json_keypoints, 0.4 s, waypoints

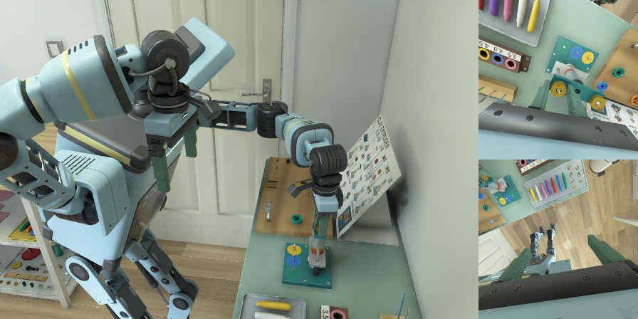R 328 -281 509, 0 0 -100, 0 -100 0, 110. L 580 -3 193, 0 0 -100, -30 96 0, 33. Base. Camera 633 -846 904, -27 81 -52, 95 30 -2
{"right": {"points": [327.8, -281.2, 629.0, 327.8, -216.1, 509.1, 328.0, -346.1, 509.0]}, "left": {"points": [579.5, -3.6, 313.1, 571.8, 21.7, 193.1, 587.3, -28.6, 193.0]}, "base": [0.0, 0.0, 0.000]}

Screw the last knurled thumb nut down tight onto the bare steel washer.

{"right": {"points": [327.6, -281.4, 628.9, 327.6, -216.3, 509.0, 327.8, -346.3, 508.8]}, "left": {"points": [579.8, -3.5, 313.1, 555.3, 6.7, 193.2, 604.1, -13.1, 193.1]}, "base": [0.0, 0.1, 0.000]}
